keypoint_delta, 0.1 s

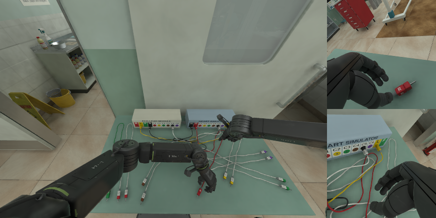R 311 522 297, -30 95 1, 84 26 48, 19, tips 12 23 105, 20 55 105, 5 55 106, -8 34 55, -18 33 49. L 195 644 107, -10 99 -12, -80 0 61, 19, tips 12 -23 104, 20 -55 105, 5 -55 106, -8 -34 55, -18 -33 50. Base. Camera 694, 0 71 70, 100 0 0

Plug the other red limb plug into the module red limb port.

R500500500496499498503501502t500500500m500500500r500500500l500500499 L489520487497500504503499496t500500500i500500500m500500500l500500500 B500500500
